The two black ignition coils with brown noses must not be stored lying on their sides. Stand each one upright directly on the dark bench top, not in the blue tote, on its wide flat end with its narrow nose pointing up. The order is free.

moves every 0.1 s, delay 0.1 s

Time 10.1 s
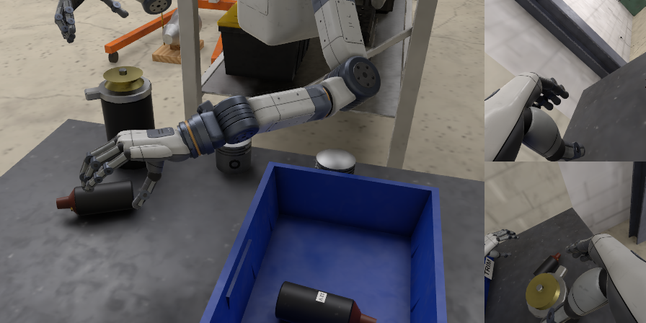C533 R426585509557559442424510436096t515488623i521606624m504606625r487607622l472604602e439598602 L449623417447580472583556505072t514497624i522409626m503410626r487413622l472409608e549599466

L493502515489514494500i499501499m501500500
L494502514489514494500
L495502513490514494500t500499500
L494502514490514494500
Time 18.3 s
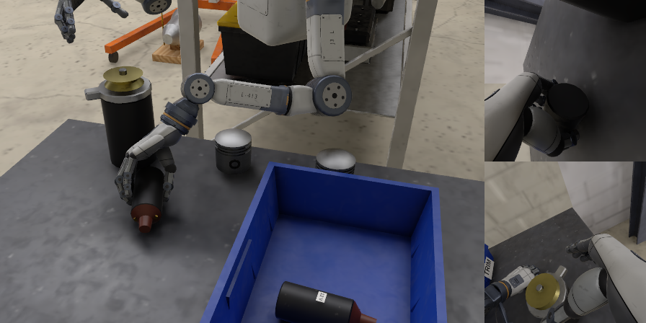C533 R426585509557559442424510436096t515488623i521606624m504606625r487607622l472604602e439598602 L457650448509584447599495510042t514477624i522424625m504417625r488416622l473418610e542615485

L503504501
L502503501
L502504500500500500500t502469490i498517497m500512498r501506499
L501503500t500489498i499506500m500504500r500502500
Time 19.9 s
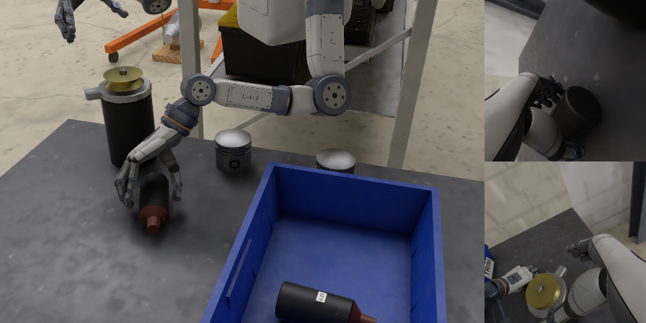C533 R426585509557559442424510436096t515488623i521606624m504606625r487607622l472604602e439598602 L457649448508591459599497513074t515497624i520405625m504410625r488410622l473411609e541614484

L501491498519501506500i501503500
L501492498518501506500
L501492497518501507500
L500493497518501507500
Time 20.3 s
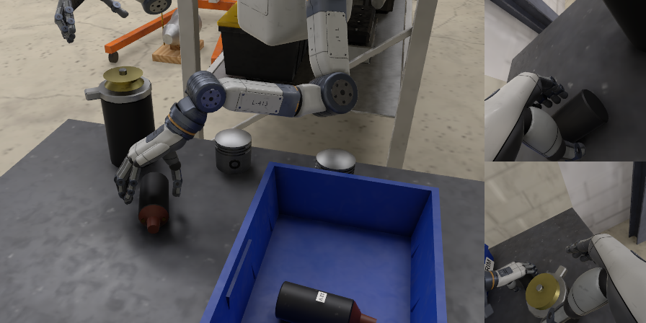C533 R426585509557559442424510436096t515488623i521606624m504606625r487607622l472604602e439598602 L457646448499599485599503512072t515497624i521410625m504410625r488410622l473411609e543612480

L500493497519501506500
L500493497519502506500
L500493497518502507500
L500493497518501507500
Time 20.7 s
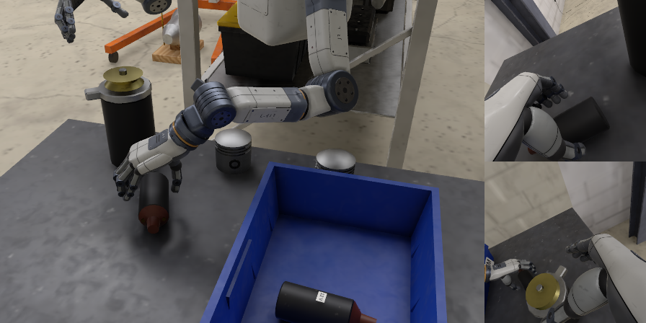C533 R426585509556559442424510436096t515488623i521606624m504606625r487607622l472604602e439598602 L457644448489599513599509511072t515497624i521410625m504410625r488410622l473411609e542609476

L500494498518501506500
L500495498517501505500
L499495498516501505500
L499496498514501505500
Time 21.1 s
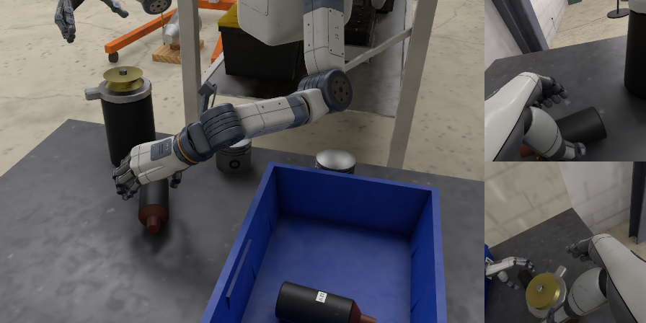C533 R426585509556559442424510436096t515488623i521606624m504606625r487607622l472604602e439598602 L457641448481591538598515513072t515497624i521410625m504410625r488410622l473411609e539608474

L499497498511501504500
L500498500506500502500
L500499500
hold
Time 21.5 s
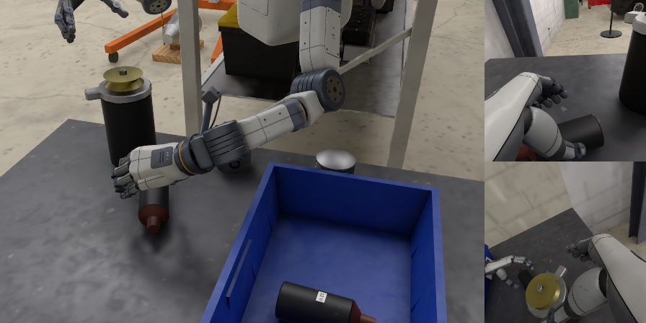C533 R426585509556559442424510436096t515488623i521606624m504606625r487607622l472604602e439598602 L457639448478584550597518514072t515497624i521410625m504410625r488410622l473411609e535607473

L500501500500500500500
L500500500
L501501500
L503509499500503500500
L505518499500505500500t500495500i500507500m500505500r500505500l499502500
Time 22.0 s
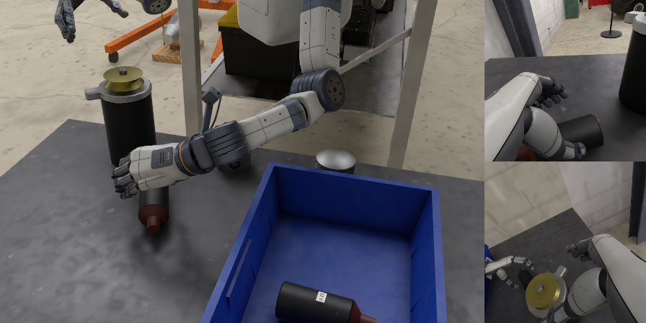C533 R426585509557559442424510436096t515488623i521606624m504606625r487607622l472604602e439598602 L457640448477584550597518514072t515497624i521410625m504410625r488410622l473411609e535607473

L503523500
L500524500t500495500m500505500r500505500
L500520500t500495500i500503500m500501500l499498499
L500515500t501488499i499506500m500503499
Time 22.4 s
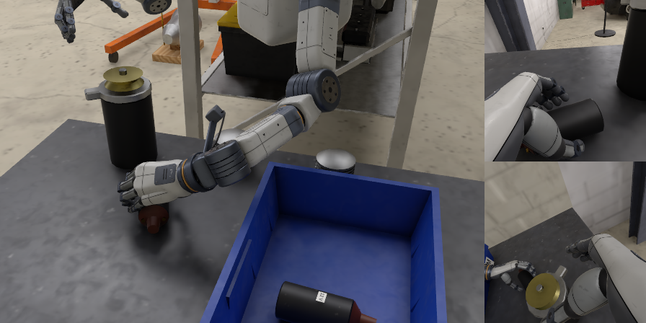C533 R426585509556559442424510436096t515488623i521606624m504606625r487607622l472604602e439598602 L458649447480583551598518510062t515492624i521416625m504415625r488415622l473416611e533607473

L501509500t500499500i500500501m500501500l500500499
Lt500503500l499498499
Li500497500l498497498
L501502501t500495500i500504499m500505500r500505500l497493498
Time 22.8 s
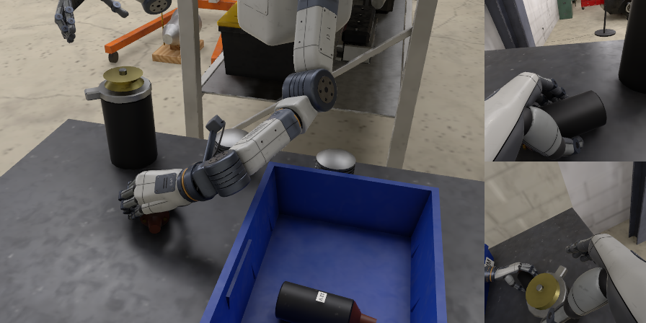C533 R426585510556559442424510436096t515488623i521606624m504606625r487607622l472604602e439598602 L458652447480584551598518509057t515489624i521417626m504416625r488416622l475416611e531607473

L501502501t500495500l498494498
Lt500495500i500505500m500505500r500505500
Lt500496500i500505500m500505500r500505500
Lt500501500i500499500m500505500r500505500
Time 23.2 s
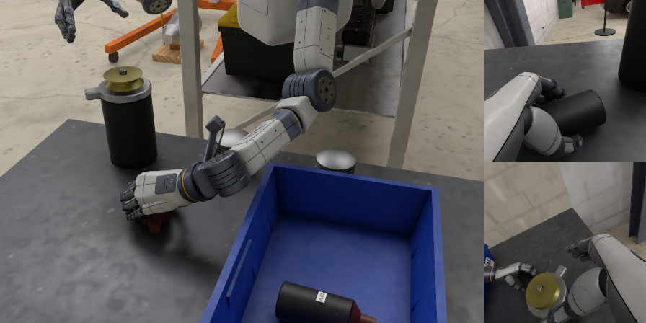C533 R426585509557559442424510436096t515488623i521606624m504606625r487607622l472604602e439598602 L458652447480584551598518510050t515486624i521421625m504421625r488420622l474412610e531607473

Li500499500m500505500r500505500
Lm500505500r500505500
Lt500491499i500505500m500502499r500503500
Lt501473495i499514498m500506498l499498500
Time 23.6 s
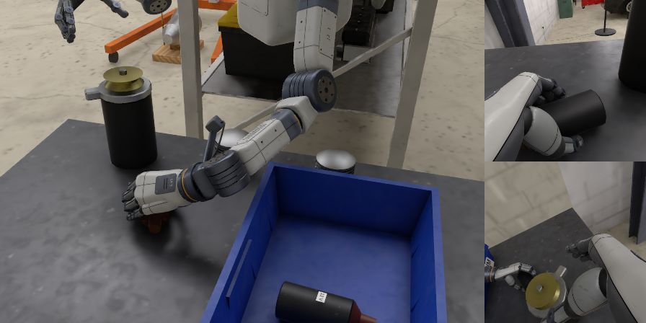C533 R426585509557559442424510436096t515488623i521606624m504606625r487607622l472604602e439598602 L458652447480584551598518510049t516487624i521420625m504426626r488427622l474412610e531607473

Lt503458487i499522495m500511496l499500500
Lt504457484i499524494m500513495l499501500
Lt505457483i500527493m501516495r500504500
Li500528493r499505500l500501500
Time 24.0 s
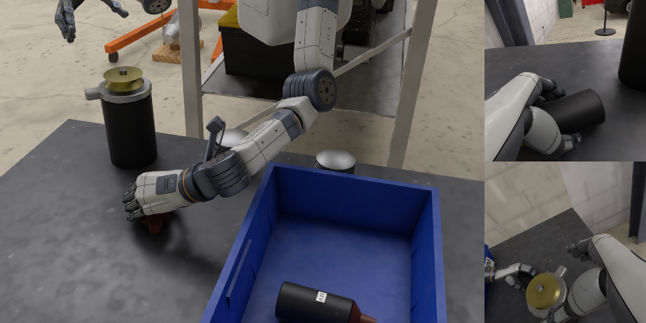C533 R426585509556559442424510436096t515488623i521606624m504606625r487607622l472604602e439598602 L458653448480584551598518510042t515481624i520422625m503426625r488427622l473412610e532607473

Ll500502500
hold
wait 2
L501501499l500501500
L501502499
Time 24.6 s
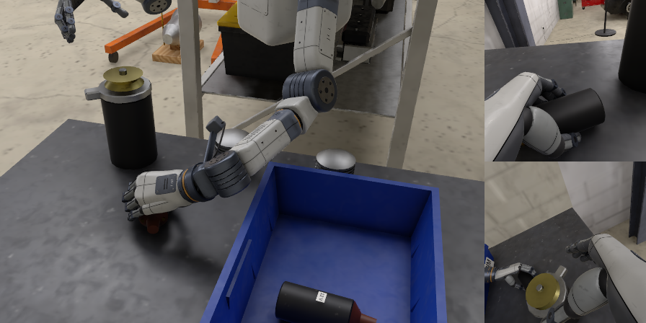C533 R426585509557559442424510436096t515488623i521606624m504606625r487607622l472604602e439598602 L458653448479584551598518510042t515481624i521421625m504426625r488429622l473415610e531607473

hold
hold
L499492498t505458484l500501500
L498483496499500500500
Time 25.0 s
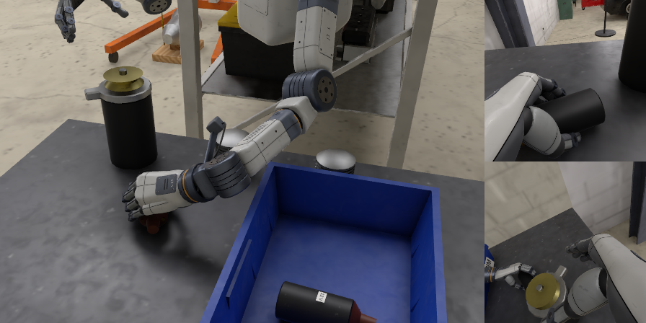C533 R426585510556559442424510436096t515488623i521606624m504606625r487607622l472604602e439598602 L458653447479584551598518510042t515480624i521421625m504426626r488429622l473416610e531607473

L494478493496499506500r501508498l500501500
L492480492493499511500
L491482490491499513500r501505498l500501500
L490485487489499514500r500503499
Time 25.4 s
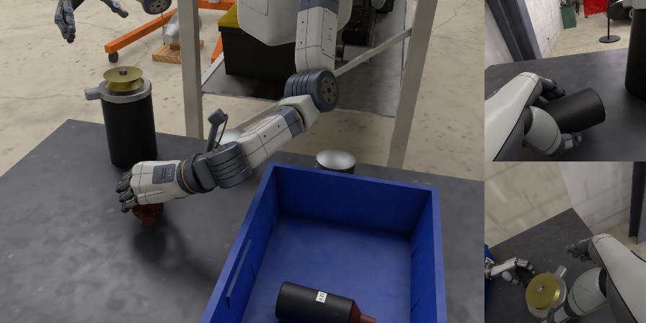C533 R426585509557559442424510436096t515488623i521606624m504606625r487607622l472604602e439598602 L455646444471585545595528509042t516481624i521422625m504426626r488431622l473417610e532607473

L489488486488499514500
L487489486487499512500t503457483r500505499l500501500
L484489484485498509500
L482489483483497507500
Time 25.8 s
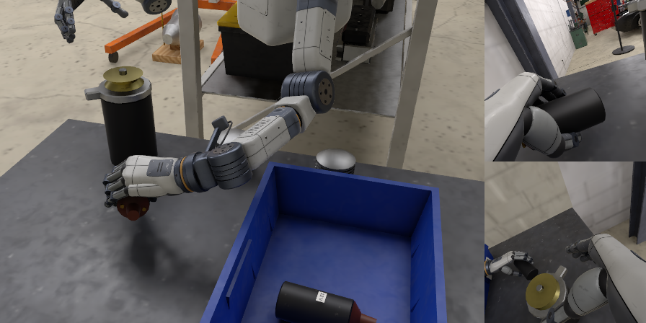C533 R426585509557559442424510436096t515488623i521606624m504606625r487607622l472604602e439598602 L449641438455584529588547503042t516481624i521422625m504426626r487431622l473418610e531608474

L481490481483495504500r500502499l500501500
L480491481484494502500
L479493480483494504500
L481497481484495506500r501505499l500501500
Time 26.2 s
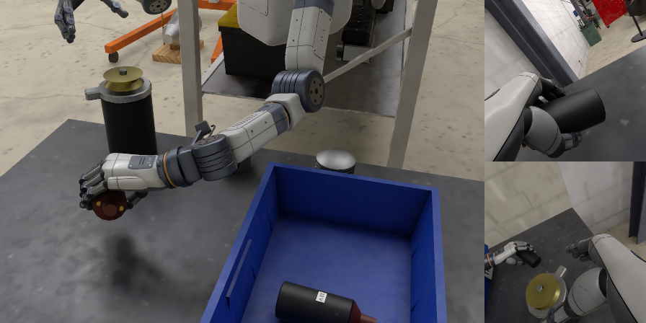C533 R426585509557559442424510436096t515488623i521606624m504606625r487607622l472604602e439598602 L440638428448586504585552497042t516481624i521422625m504426626r487431622l472419610e526607474

L484503483487497508500
L487507487489499508500
L493511493492500506500t502457483r500503499l500501500
L497512497495500503500
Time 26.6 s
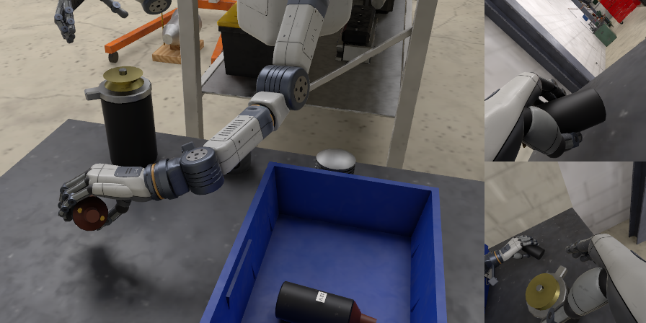C533 R426585509557559442424510436096t515488623i521606624m504606625r487607622l472604602e439598602 L433640421439579487580560489042t517481624i521422625m504427626r488432622l472420610e519605474

L500508499
hold
hold
hold
hold
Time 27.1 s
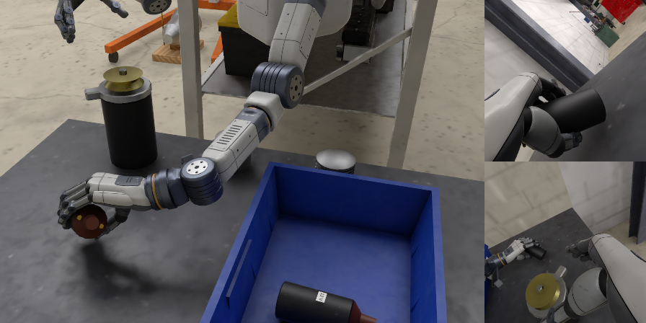C533 R426585509557559442424510436096t515488623i521606624m504606625r487607622l472604602e439598602 L433644420438577485579561487042t517481624i521422625m504427626r487432621l472421610e516604474

L501500500
L501503500
L500504500t501457483l500501500
L500504501
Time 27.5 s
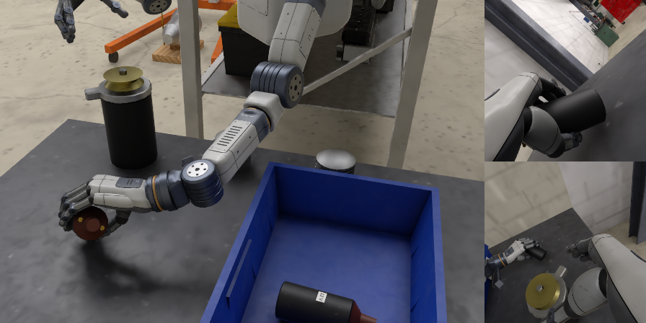C533 R426585509557559442424510436096t515488623i521606624m504606625r487607622l472604602e439598602 L433645420438577485579560487042t517481624i521422625m504427626r487432621l472421610e516603473

L500503501
L500503500
L500504500
L501498501r501504499l500501500
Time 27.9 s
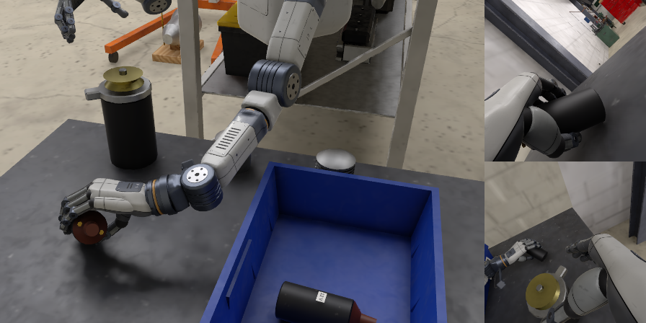C533 R426585509557559442424510436096t515488623i521606624m504606625r487607622l472604602e439598602 L433647420438577485578561488042t516481624i521422625m504427626r487431622l472422610e515602473

L501497501
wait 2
Lt501457483l500501500
hold
L500498500499500500500
L499498502494500498500l501502500
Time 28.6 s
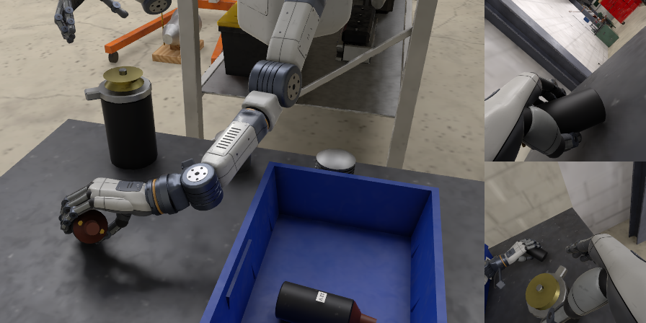C533 R426585509557559442424510436096t515488623i521606624m504606625r487607622l472604602e439598602 L433647420438577485579560487042t516481624i521422625m504427626r488431622l472423610e515603473

L498497504489500495500
L497497506486500493500
L497498507485500493500
L497499507484500493500
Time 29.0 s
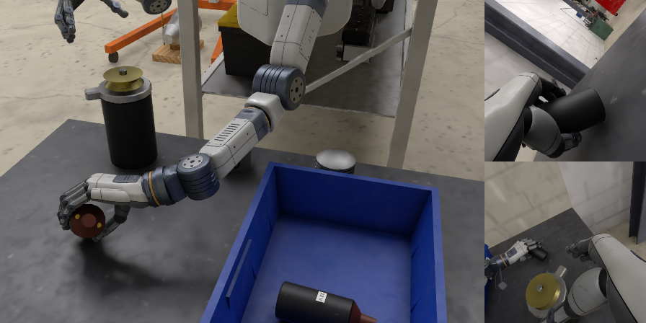C533 R426585509557559442424510436096t515488623i521606624m504606625r487607622l472604602e439598602 L432646421443578475582554480042t516481624i521422625m504427626r488431622l473425610e517606476

L497500508484500492500
L496501508484500492500
L496503508484500492500
L497504507484500492500
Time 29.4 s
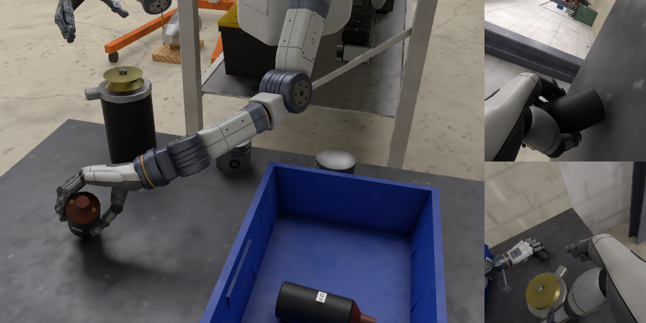C533 R426585510557559442424510436096t515488623i521606624m504606625r487607622l472604602e439598602 L430644424451576457587539469041t516480624i521422625m504427626r488431622l473425610e521610480

L497505507484500492500
L497506507484500492500
L497506507484500492500t500459484i499529492r501505498l500502500
L497507507485500492500
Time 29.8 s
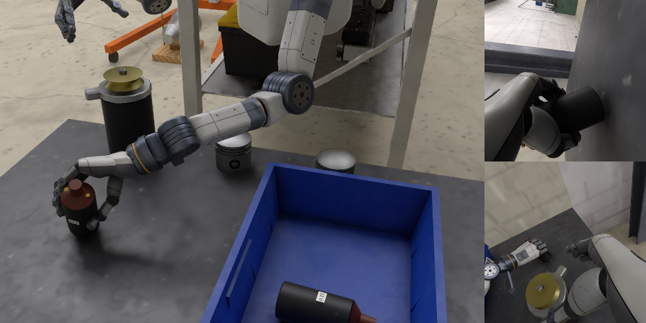C533 R426585510557559442424510436096t515488623i521606624m504606625r487607622l472604602e439598602 L429644427459568440590521462041t515480624i521422625m504427625r488431622l473425610e522613484

L497508506485500492500
L498508505486500492500
L498508504487500493500
L499506502492500496500t505458484i500528493m500514496r500505499l500502500
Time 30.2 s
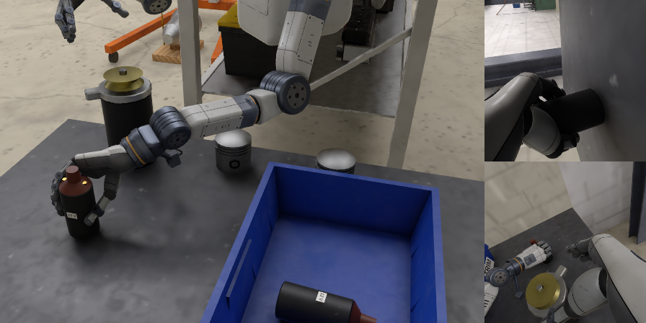C533 R426585510557559442424510436096t515488623i521606624m504606625r487607622l472604602e439598602 L427645429466557425591502460040t512480624i520422625m504428625r488432621l473425609e521615489

hold
hold
Lt505458484l501502500
L500506501t504465489i500522495m501510497r500503499
L501505501t501486498i500509499m500504499r500501500l500501500
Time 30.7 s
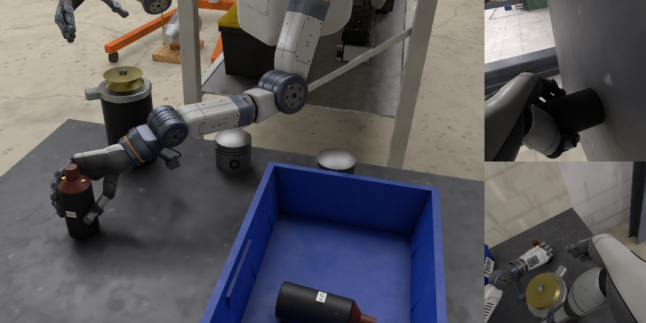C533 R426585510556559442424510436096t515488623i521606624m504606625r487607622l472604602e439598602 L427645430467552421591497460040t513480624i521423625m503429625r488432621l472426609e520615491

L501505502t500501500i500499500m500499500r500499500l500498500e503500497
Lt500502500i500497500m500497500r500497500l500496500e503500497
Lt500503499i500495500m500495500r500495500l500495500
Lt502515499i500484500m500485499r500480500l498484499
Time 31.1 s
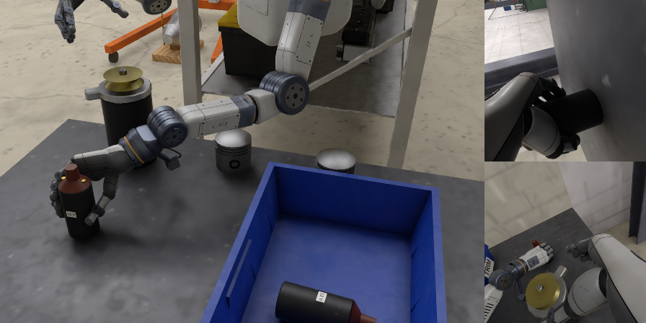C533 R426585509557559442424510436096t515488623i521606624m504606625r487607622l472604602e439598602 L427646430467553422591497460046t512484624i521420625m503426626r488430621l472424609e521615490

Lt503521500i500482500m501478499r500481501l501484498
Lt502514501i500490500m501485500r500483500l502490498
Lt501504501i500501500m500495500l502497499
Lt500498500l500499500
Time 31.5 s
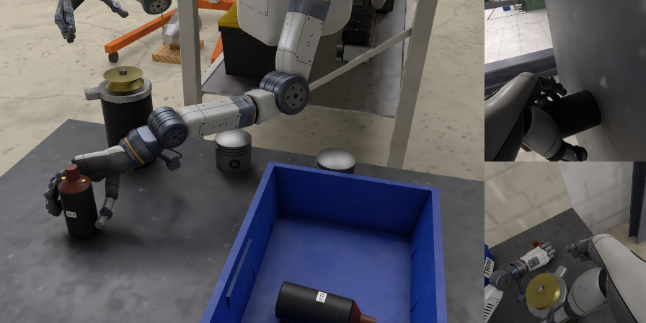C533 R426585509557559442424510436096t515488623i521606624m504606625r487607622l472604602e439598602 L427646430467553422591496459083t515502624i521403625m504406625r488408622l473408608e521615490

L501496500m500501500l500498500
L501493501t500499500
L501495502l500499500
L501497503
